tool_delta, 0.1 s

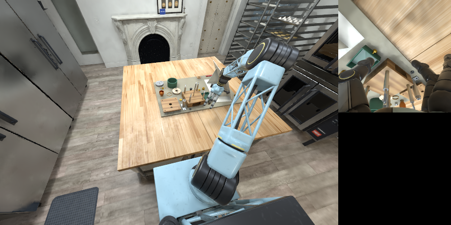R 408 760 789, -12 99 1, -52 -5 -85, 102, tips 0 -68 177, 30 123 158, 0 57 178, -30 123 158. Base. Camera 1794, 0 77 64, 100 0 0

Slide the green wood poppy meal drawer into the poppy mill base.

R486473530499498487501t500503499i500501500m500504500r500501499 B500500500
